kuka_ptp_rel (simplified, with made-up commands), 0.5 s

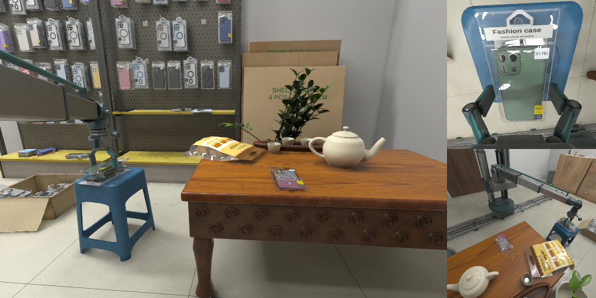R joints -22 82 269 267 0 -83 29, 966 365 373, 0 0 -100, -13 -99 0, 94. Torso joints 245. Base. Camera 146 -221 679, 96 9 -26, 10 -100 -1

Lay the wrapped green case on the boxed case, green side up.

PTP_REL {A1 -0.04, A2 -0.86, A3 1.5, A4 1.5, A5 0.03, A6 0.87, A7 0.40}
GRIP(90.7)
